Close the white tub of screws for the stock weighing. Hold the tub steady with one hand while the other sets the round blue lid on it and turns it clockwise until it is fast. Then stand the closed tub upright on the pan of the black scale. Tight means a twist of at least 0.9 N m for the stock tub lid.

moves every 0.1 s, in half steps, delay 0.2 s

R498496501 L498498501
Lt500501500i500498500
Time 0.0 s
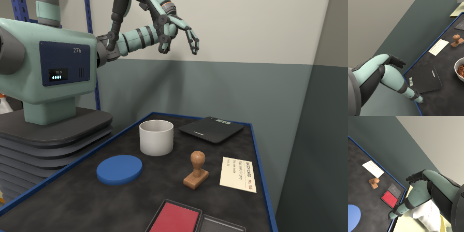C518 R482497331500600500594500465080t513490603i518589604m503590605e405471292 L503496413500600500406500535081t513510603i518411604m503411605e491469494

Lt500507497i500492496m500495498
Lt500513493i500486493m500489494
Lt499517489i500482488m500482489
Lt500515488i500485489m500487490
Li500490491m500491492
Lt500505495i500493493m500494494
Lt500502498m500496497
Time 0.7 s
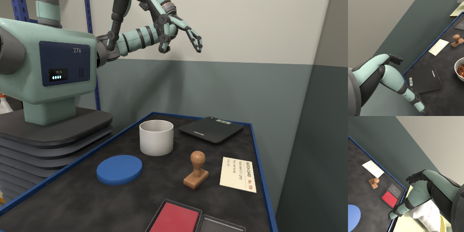C518 R482497331500600500594500465080t513490603i518589604m503590605e405471292 L503496413500600500406500535081t512528592i518395596m503394595e491469494

Li500499497
Rt500499500i500502500 Li500500499
Rt500493497i500508496m500505498
Rt499487493i500515491m500512493
Rt500483488i500518488m500514490
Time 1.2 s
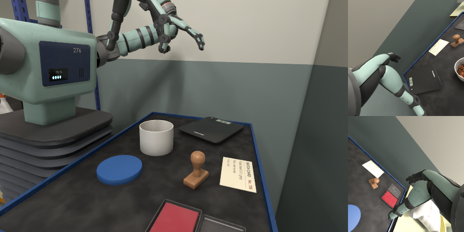C518 R482497331500600500594500465080t512488603i518590604m503590605e405471292 L503496413500600500406500535081t512531589i518390590m503390591e491469494

Rt499485489i500516488m500514490
Rt499491491i500511490m500512491
Rt500495495
Rt501498498
Ri500499501m500499501
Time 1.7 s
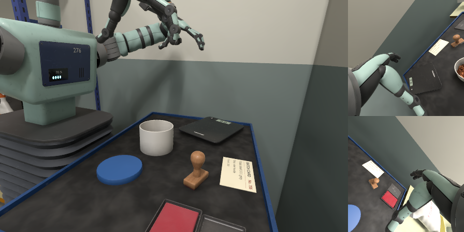C518 R482497331500600500594500465080t512470590i518609591m503610592e405471292 L503496413500600500406500535081t512531589i518390590m503390591e491469494

R497502503500502500500t501504504i500495504m500494504 L497502499498500501500
R494508506500506500500 L496512495494500502500
R491518510500512500500i500496503m500496503 L493532487487502507500
R488528513500518500500t500503502 L493554479481504511500
R483542519500526500500t500501500i500497501 L493576473471504519500
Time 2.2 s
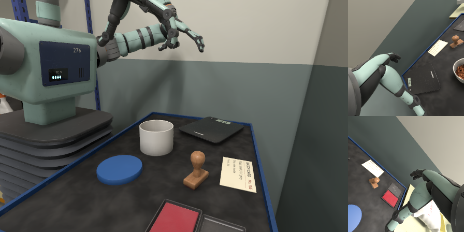C518 R481499332500600500592500460080t513472593i518605594m503605595e406471292 L502500411497600495407499536081t512531589i518390590m503390591e491472494

R479554524500534500500t500511506i500490505m500495502 L491592469462506524500
R476564528500538500500t500501501i500499500m500499500 L492594471454506527500
R473572531500542500500t500508505i500495503m500496502 L489590476451506528500e483628542
R472576533501546502500t500496498i500505498m500502499 L491582482451508528500e469626545
R472578533501546502500e556498531 L493574486451508530500e460618542
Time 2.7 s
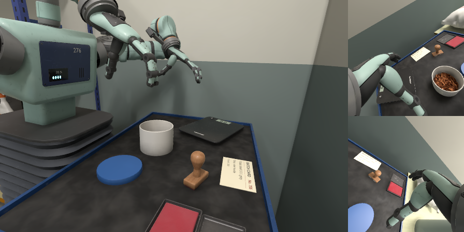C518 R476516338500600501574500433080t513478596i518600596m503603596e413474294 L500524402475589462410492542081t512531589i518390590m503390591e492499502

R471578532501546502500m500503499 L492566490451506530500
R470576530501546502500e560496543 L492562494451506530500
R473574526500542500500e557494546 L492558494449506531500
R476568523500536500500e551508541 L492554494449506531500
R483560517502528499500e539514531 L489550487456504526500
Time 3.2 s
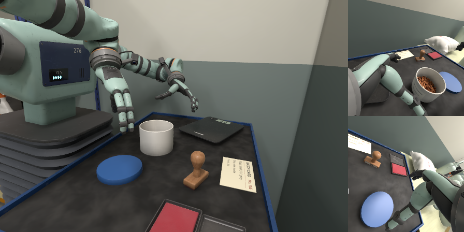C518 R469538347500600501539501408080t513475594i518604595m503605596e429473304 L497542398450552431416489553081t512531589i518390590m503390591e479528511

R489548510502516499500e527514522 L481550475462504520500
R491536505501508502500e519516512 L475542473475502513500
R496522499e512510509 L479524476489500506500
R499508498e504502505 L486510484
R498500501e501498502
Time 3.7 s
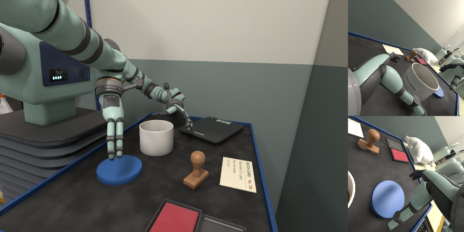C518 R466551350499600501525501403080t513475594i518604595m503605596e436476310 L493553393441521422419491558081t512531589i518390590m503390591e467547506

hold
hold
hold
hold
hold
